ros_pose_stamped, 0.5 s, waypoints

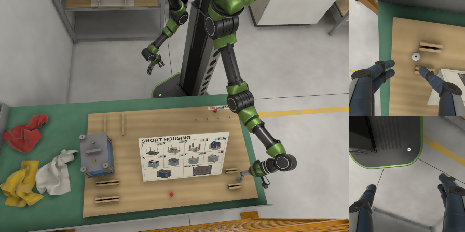R 129 -222 548, 0 0 -100, 100 0 0, 126, tips 0 -75 146, 12 74 147, -12 74 147. L 293 817 942, 0 0 -100, 86 -50 0, 50, tips 0 34 146, 12 -33 146, -12 -33 147. Base. Camera 778 688 2075, -30 -29 -91, -79 62 7
right_pose: {position: {x: 0.1291, y: -0.2222, z: 0.5482}, orientation: {x: -0.707, y: -0.707, z: 0.000, w: 0.001}}
right_gripper: {position: 0.1261}
right_thumb: {thumb_x: 0.0000, thumb_y: -0.0749, thumb_z: 0.1456}
right_index: {index_x: 0.0115, index_y: 0.0737, index_z: 0.1467}
right_middle: {middle_x: -0.0115, middle_y: 0.0737, middle_z: 0.1467}
left_pose: {position: {x: 0.2926, y: 0.8174, z: 0.9418}, orientation: {x: -0.867, y: -0.499, z: -0.002, w: 0.000}}
left_gripper: {position: 0.0504}
left_thumb: {thumb_x: 0.0000, thumb_y: 0.0344, thumb_z: 0.1458}
left_index: {index_x: 0.0115, index_y: -0.0333, index_z: 0.1464}
left_middle: {middle_x: -0.0115, middle_y: -0.0329, middle_z: 0.1467}
base: {forward: 0.0000, left: 0.0000, turn_left: 0.000}

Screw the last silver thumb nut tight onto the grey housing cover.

right_pose: {position: {x: 0.1284, y: -0.2211, z: 0.5488}, orientation: {x: -0.707, y: -0.707, z: 0.000, w: 0.000}}
right_thumb: {thumb_x: 0.0000, thumb_y: -0.0748, thumb_z: 0.1456}
right_index: {index_x: 0.0115, index_y: 0.0736, index_z: 0.1468}
right_middle: {middle_x: -0.0115, middle_y: 0.0736, middle_z: 0.1468}
left_pose: {position: {x: 0.2912, y: 0.8195, z: 0.9404}, orientation: {x: -0.867, y: -0.499, z: -0.002, w: -0.001}}
left_gripper: {position: 0.0503}
left_thumb: {thumb_x: 0.0000, thumb_y: 0.0346, thumb_z: 0.1458}
left_index: {index_x: 0.0115, index_y: -0.0331, index_z: 0.1464}
left_middle: {middle_x: -0.0115, middle_y: -0.0335, middle_z: 0.1468}
base: {forward: -0.0003, left: 0.0002, turn_left: 0.001}
